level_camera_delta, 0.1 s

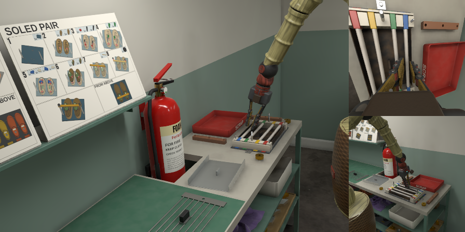R 311 579 1503, -26 95 16, -81 -30 50, 19. Base. Camera 645, -3 32 95, 100 9 0

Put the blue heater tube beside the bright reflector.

R500500500500500500500 B500500500
